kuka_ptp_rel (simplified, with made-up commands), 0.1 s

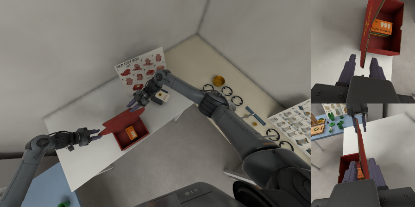R joints 50 14 -61 55 -68 20 10, 486 62 295, -24 84 -48, 96 27 -2, 28. L joints 14 55 -31 86 -65 -1 19, 411 315 199, 10 -54 -84, -96 -26 6, 33. Torso joints 660. Base. Camera 213 -17 987, 35 -11 -93, -30 -95 0

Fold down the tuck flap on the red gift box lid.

L: GRIP(27.9)
